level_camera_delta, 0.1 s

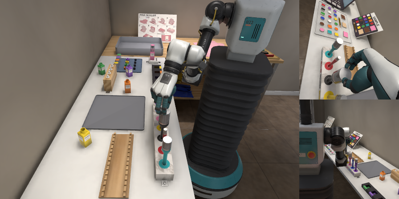R 73 420 545, 0 100 0, -50 0 -87, 26, tips 14 26 123, 24 66 125, 6 69 125, -10 43 56, -22 42 51. Base. Camera 620, 2 57 82, 100 -3 0

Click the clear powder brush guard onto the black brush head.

R501502500500500500485t501508499i499499500m500497499r500500500l501499501 B500500500
